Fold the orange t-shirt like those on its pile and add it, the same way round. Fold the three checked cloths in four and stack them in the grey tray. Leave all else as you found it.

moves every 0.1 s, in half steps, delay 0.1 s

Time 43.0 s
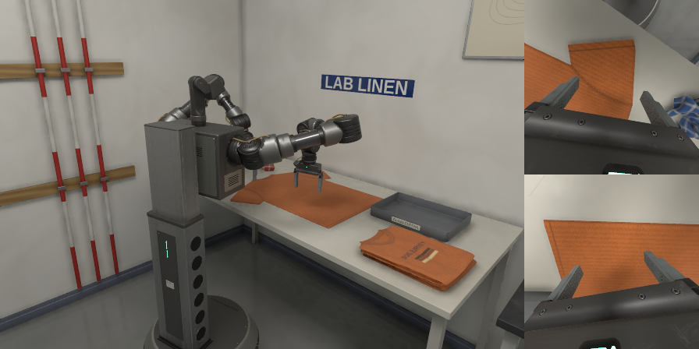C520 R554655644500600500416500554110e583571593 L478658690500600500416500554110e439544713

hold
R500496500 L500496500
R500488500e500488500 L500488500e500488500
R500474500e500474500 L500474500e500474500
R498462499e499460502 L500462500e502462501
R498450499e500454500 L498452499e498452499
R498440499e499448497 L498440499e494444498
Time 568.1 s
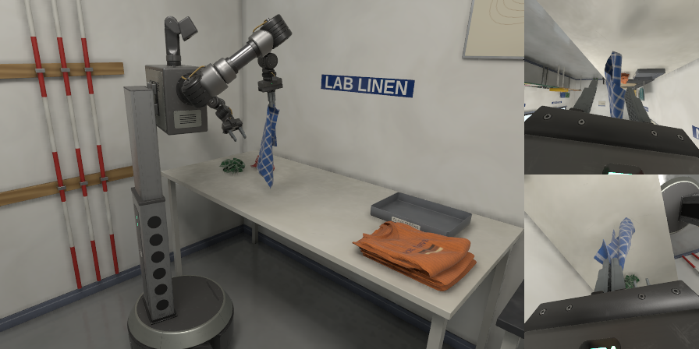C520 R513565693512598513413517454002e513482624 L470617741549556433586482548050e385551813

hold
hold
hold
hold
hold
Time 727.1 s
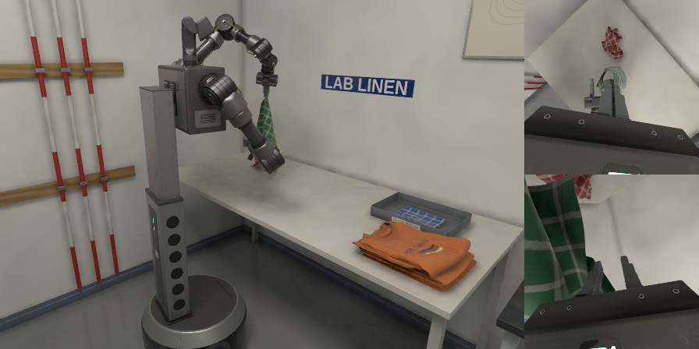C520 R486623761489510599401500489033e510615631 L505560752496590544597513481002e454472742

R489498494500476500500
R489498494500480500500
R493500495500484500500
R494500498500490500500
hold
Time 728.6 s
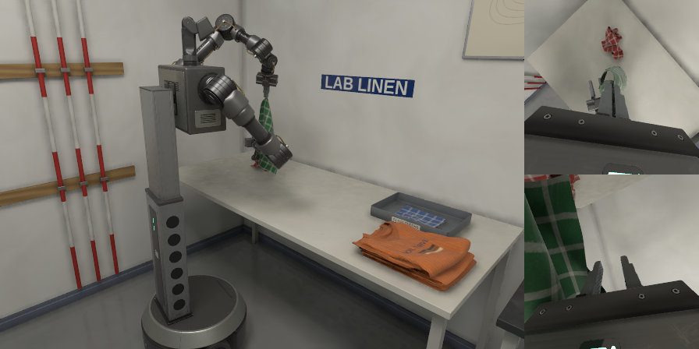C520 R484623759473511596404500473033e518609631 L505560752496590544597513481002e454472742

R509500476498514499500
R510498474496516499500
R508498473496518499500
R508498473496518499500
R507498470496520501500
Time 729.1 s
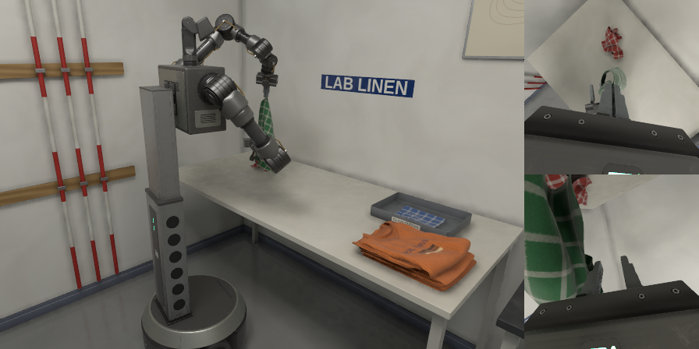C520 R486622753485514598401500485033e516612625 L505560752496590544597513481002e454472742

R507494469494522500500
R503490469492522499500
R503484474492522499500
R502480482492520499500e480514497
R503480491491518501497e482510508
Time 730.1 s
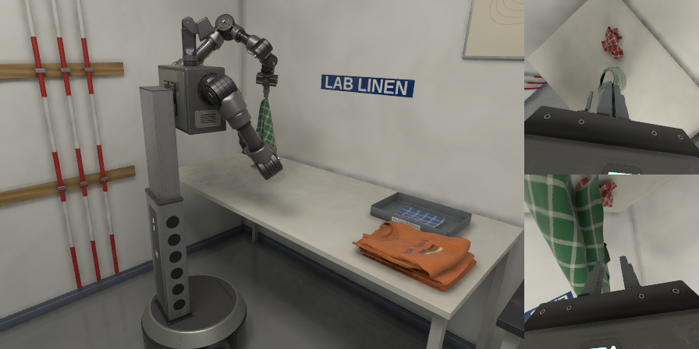C520 R488614745514526596401500514030e507619623 L505560752496590544597513481002e454472742

R501488498497504501500
R500494500
hold
hold
hold
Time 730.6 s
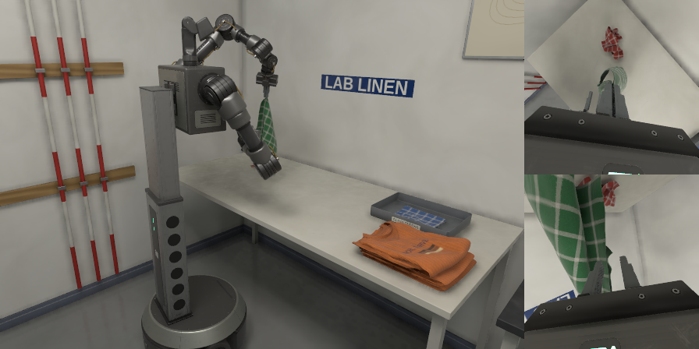C520 R488612745515527595401500516030e506619624 L505560752496590544597513481002e454472742

hold
hold
hold
hold
hold
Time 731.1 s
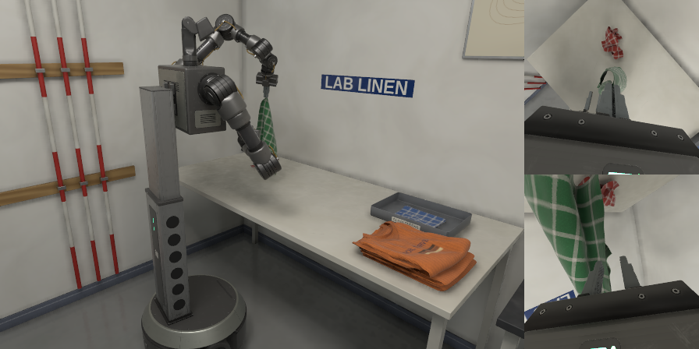C520 R488612745515527595401500516030e506619624 L505560752496590544597513481002e454472742

hold
hold
hold
hold
hold
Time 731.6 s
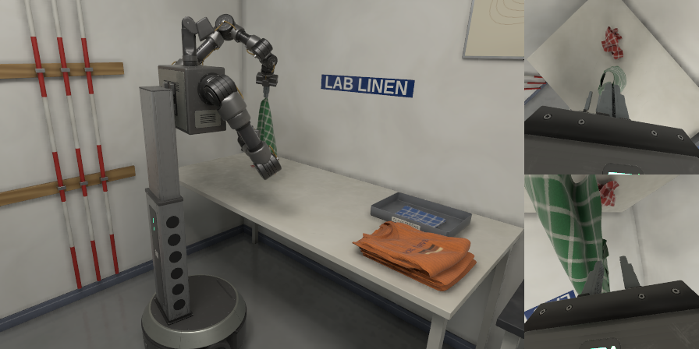C520 R488612745515527595401500516030e506619624 L505560752496590544597513481002e454472742

hold
hold
R502500501
R504500501
R508500503500498500500
R507500505498496499503
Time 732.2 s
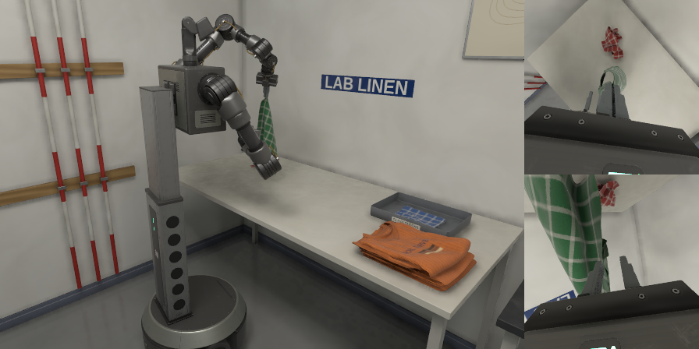C520 R488612745515527595401500516030e507619624 L505560752496590544597513481002e454472742

R510502508498494499500
R509502510
R509504512
R506502513
R506502513
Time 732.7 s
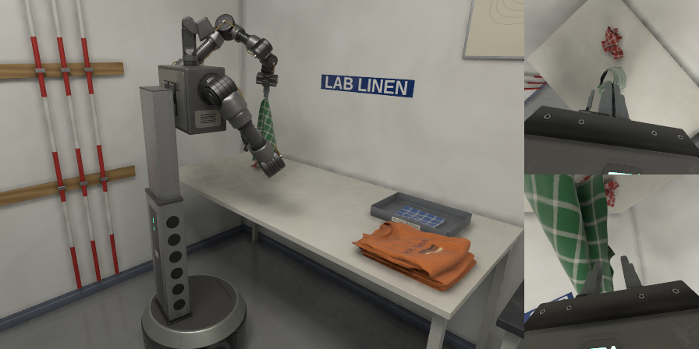C520 R490613747513528595401500513033e510617625 L505560752496590544597513481002e454472742

R505502515
R503504516
R502504518
R500504517
R498504518
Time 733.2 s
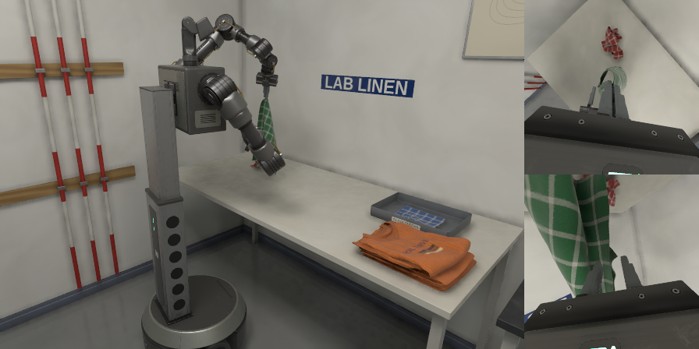C520 R491614750513528595401500513033e510616627 L505560752496590544597513481002e454472742

R496504518
R496506516
R496502511
R498502506
hold
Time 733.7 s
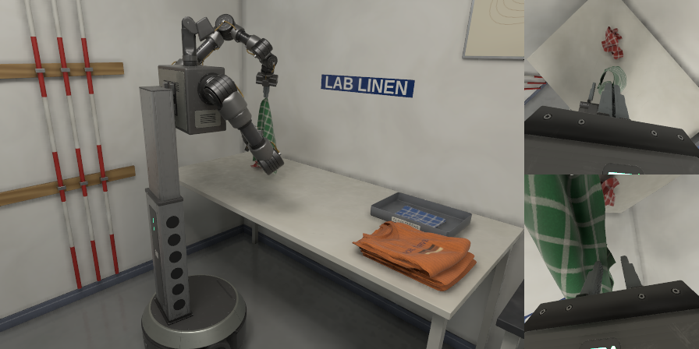C520 R491615754513528595401500513033e509616631 L505560752496590544597513481002e454472742

hold
R500500500
hold
hold
hold
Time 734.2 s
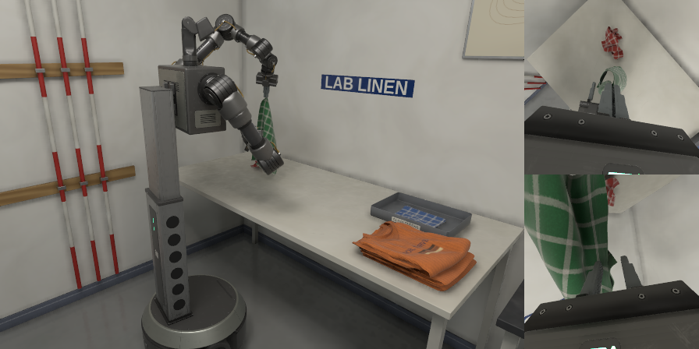C520 R491615755513528595401500513033e509616631 L505560752496590544597513481002e454472742

hold
hold
hold
hold
R498498495
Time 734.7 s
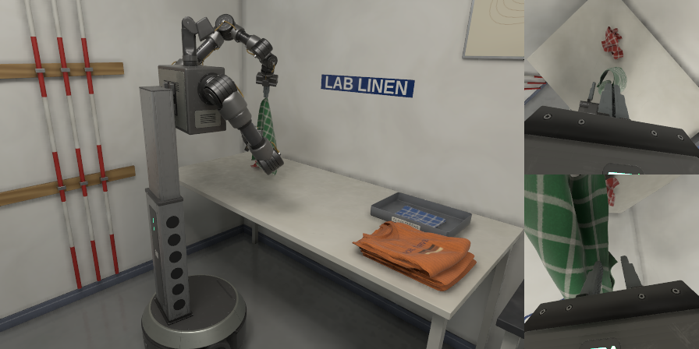C520 R491615755513528595401500513033e509616631 L505560752496590544597513481002e454472742

R495496490
R491494478
R489492466e504502476
R489490455
R492490452
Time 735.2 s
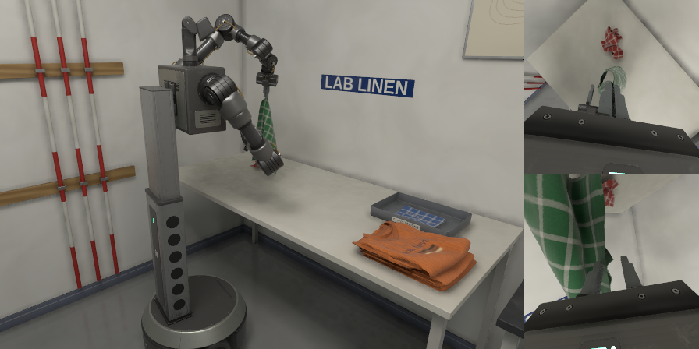C520 R489614751513528595401500513033e509617628 L505560752496590544597513481002e454472742

R497494450
R501496449502498501500 L500500500500498500500
R506500449500496500500 L501500498496494499500
R513504447500494500503 L501500496492488497500
R518508445498492499500 L502500494491486497500
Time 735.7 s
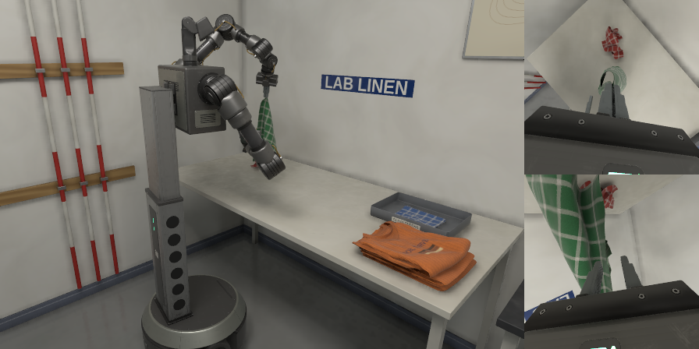C520 R489613738511528595401500512033e512617615 L505560752496590543598512484002e455472742

R523514442498490499500 L503500492491484497500
R526518439498490499500e548462426 L504500489491484497500
R530524434500490500500e544458420 L505500487489484496500
R531526433500490500500e538458418 L507498486489486496500
R536530432497490501500e532458418 L508498484489486496500
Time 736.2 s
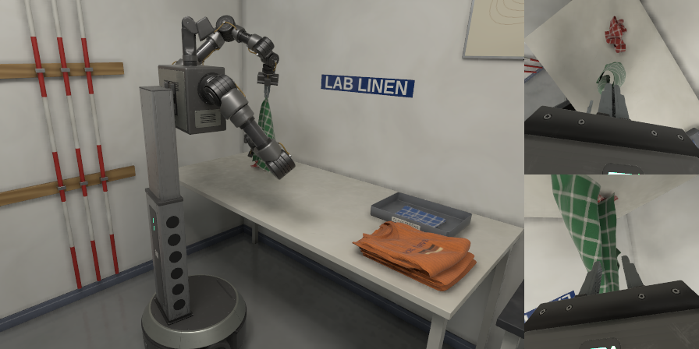C520 R495617724504529596400500504036e521608597 L506560750494594534600509495002e455474745

R537530435497490501500e527456420 L509500482489484494500
R539530435498490499503e521454425 L509500482489484494500
R540530438498490499500 L509500482489484496500
R541530440498490499504 L509498482489486496500
R542530443500490500500 L509500480489484494500
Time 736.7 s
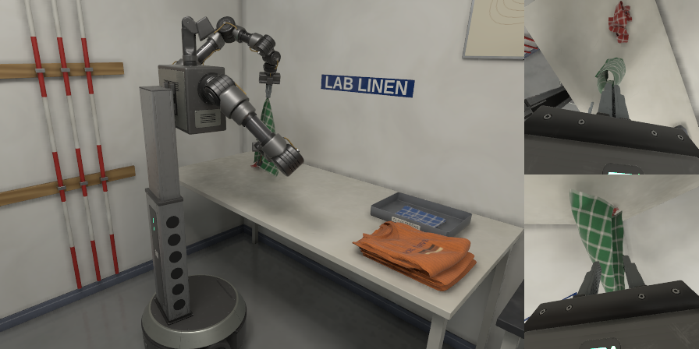C520 R503624708497530595400500496040e526598580 L508560745493597525600505507002e455475748

R541528447500488500500 L509500480489482494500
R541528451500486500500 L510500478488480491500
R544526456500486500500 L512500479487478489500
R546526461500484500500 L515500478488476487500
R547526464498484499500 L516500474488476487500
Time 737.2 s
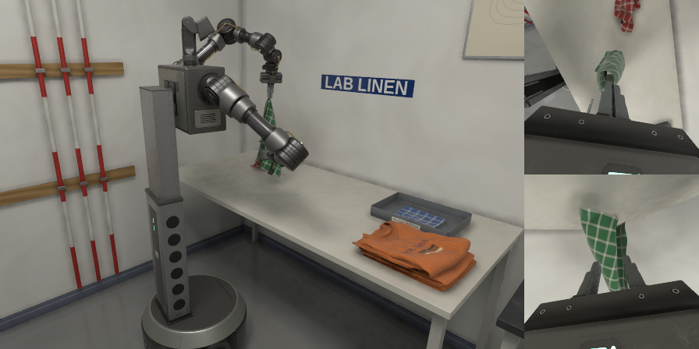C520 R512630697488530595401500487040e528591571 L511560741496599516598500520002e455477751

R552526468498484499500 L517500470488476487500
R554528469499484502500 L516500468488476487500
R556528474500484500500 L517500466488476487500
R558528474500484500500 L519500466487476484500e496508518
R554526479500486500500 L518500468488478487500
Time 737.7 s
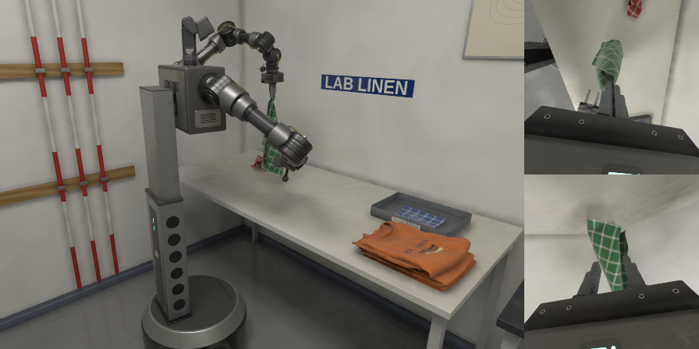C520 R524636689476531592403500474040e531585569 L515560734504600506592493540002e455480756

R549522484500486500500 L514498473490480488500
R536516490500490500500 L510498478492486493500
R524510494500494500500 L507498488496490494500
R510506497 L505500493
hold
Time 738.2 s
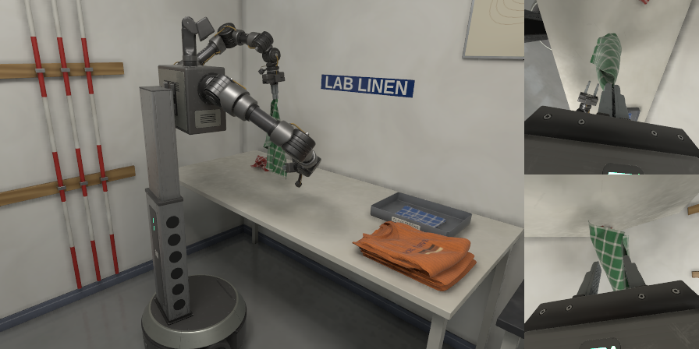C520 R534641685467530589406500465040e534584573 L518560728512599500584490553002e455481758

hold
hold
hold
hold
hold
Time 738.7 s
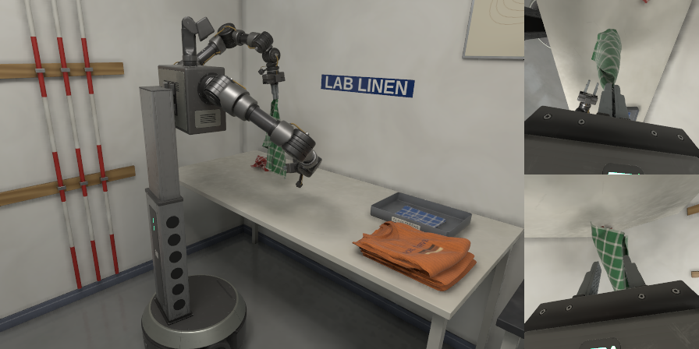C520 R535641685467530589406500465040e534584573 L518560727513599500584489553002e455481758

hold
hold
hold
hold
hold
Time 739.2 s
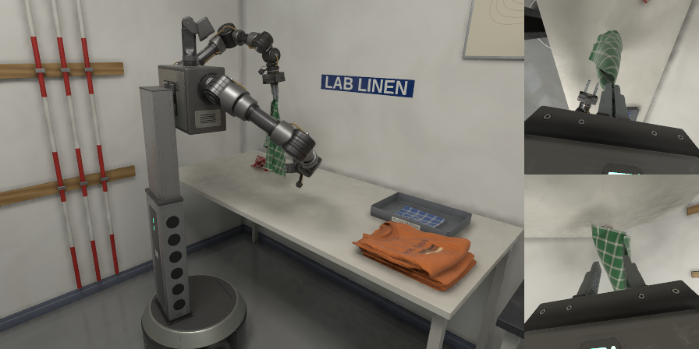C520 R535641685467530589406500465040e534584573 L518560727513599500584489553002e455481758

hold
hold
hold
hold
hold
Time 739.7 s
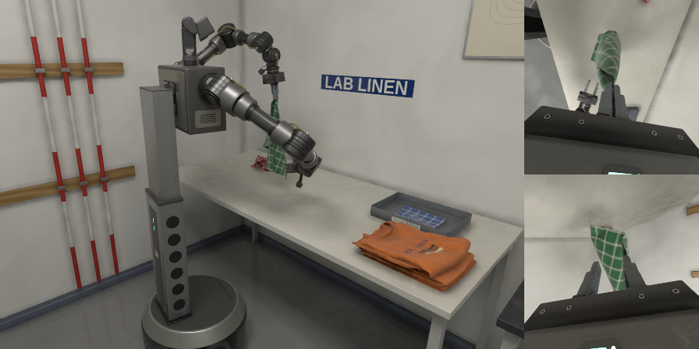C520 R535641685467530589406500465040e534584573 L518560727513599500584489553002e455481758

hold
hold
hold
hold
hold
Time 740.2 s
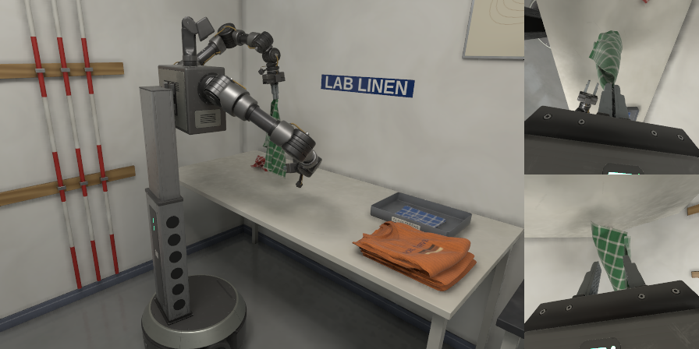C520 R535641685467530589406500465040e534584573 L518560727513599500584489553002e455481758

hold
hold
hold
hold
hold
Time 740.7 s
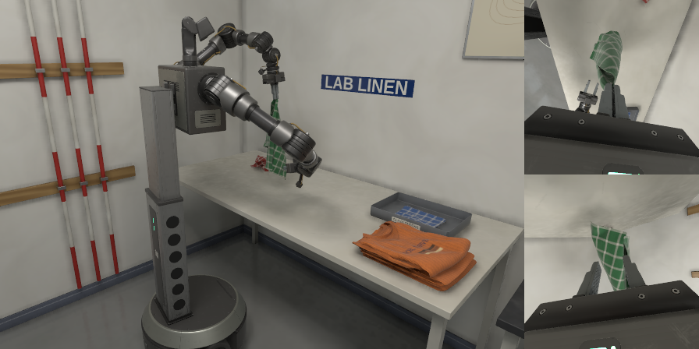C520 R535641685467530589406500465040e534584573 L518560727513599500584489553002e455481758

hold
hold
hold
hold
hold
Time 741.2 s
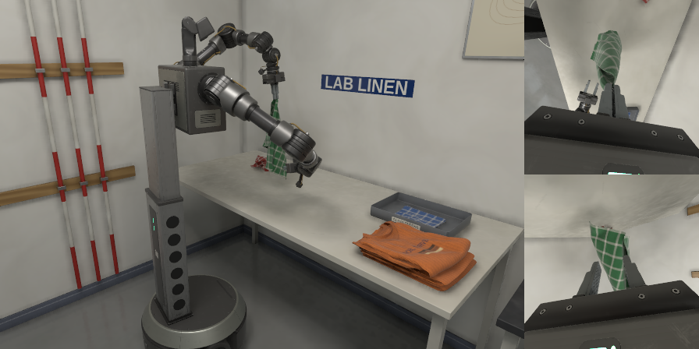C520 R535641685467530589406500465040e534584573 L518560727513599500584489553002e455481758

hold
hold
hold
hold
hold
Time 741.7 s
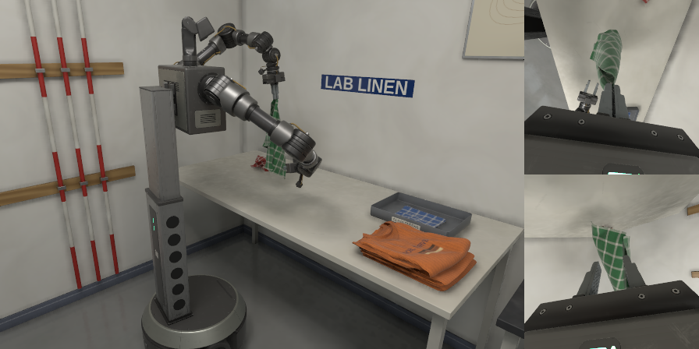C520 R535641685467530589406500465040e534584573 L518560727513599500584489553002e455481758

R495496502499500502500e506492502
R492492505498500506500e506492502
R483482511496502511500
R477472517496506518497
R467462520494508523500
R464458523492508527500
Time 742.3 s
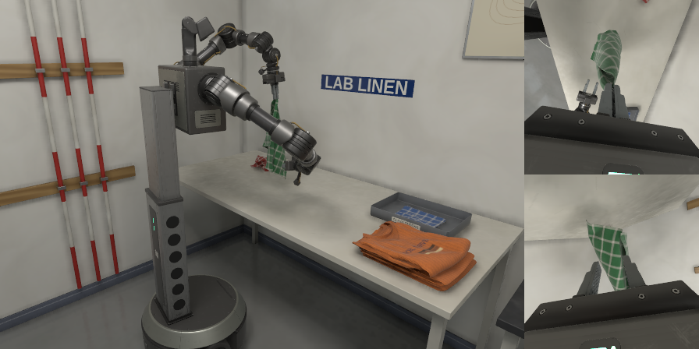C520 R532637687466530589406491468040e534583573 L518560728513599500584489553002e455481758

R461456524492508529500
R463454527493508530500
R463454527493508530500
R463454527493508530500
R461456526492508529500
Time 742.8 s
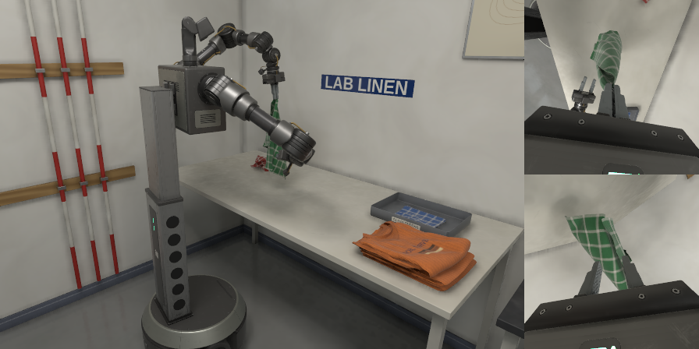C520 R523627693466527590409468475037e534583573 L518560728513599500584489553002e455481758

R461456526492508529497
R466460524492508527500
R472466519496506524500
R477474515496504516500
R486482510498502510500
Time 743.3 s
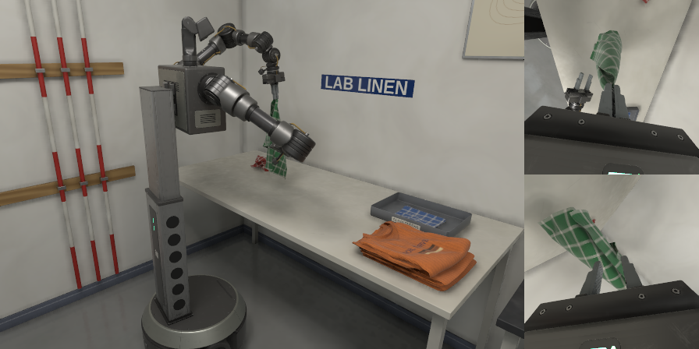C520 R516618699466525591416448483034e534584574 L518560728513599500584489553002e455481758

hold
R497498501
hold
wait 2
R499500504
R495500509
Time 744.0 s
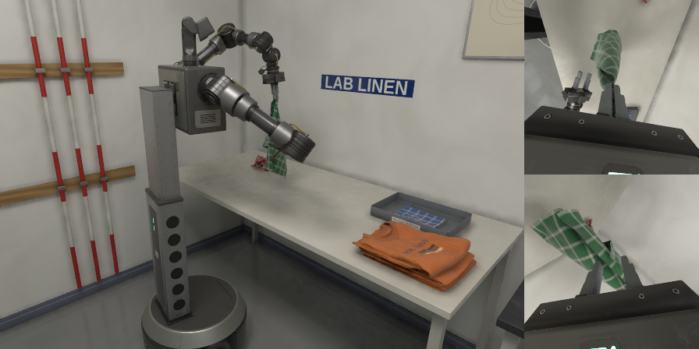C520 R514616700466524591418445484034e534585575 L518560727513599500584489553002e455481758

R490500516
R487502523
R482504532
R481504535
R481504534e503512533
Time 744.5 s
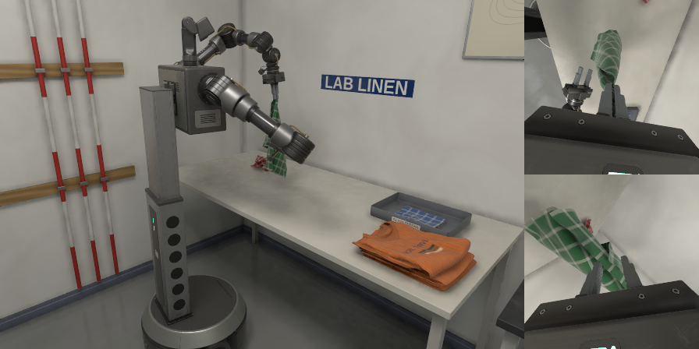C520 R511617705466524591418445484034e534587579 L518560727513599500584489553002e455481758

R485504531e504510531
R488504527e502510529
R488504526e499512525
R489504524e500510523
R490504522
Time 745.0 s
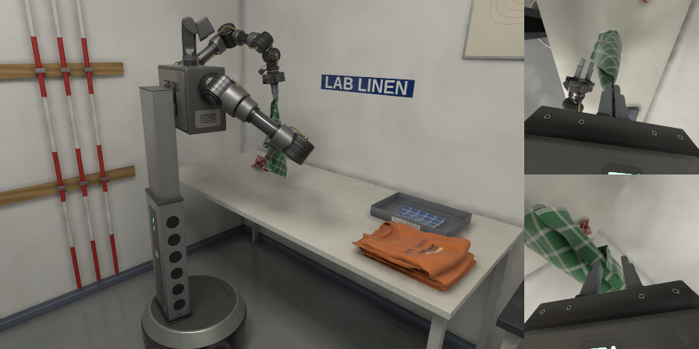C520 R508618712466524591418445484034e535590586 L518560727513599500584489553002e455481758

R491504520
R491504520
R491506518
R494506517
R496504511
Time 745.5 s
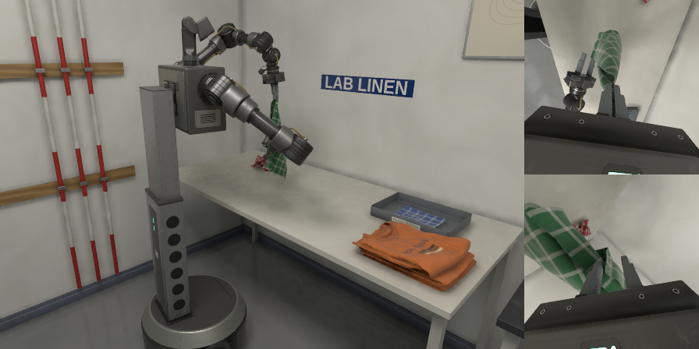C520 R506619717466524591418445484034e535593592 L518560728513599500584489553002e455481758

R497502508
R498502506
hold
hold
R500500500
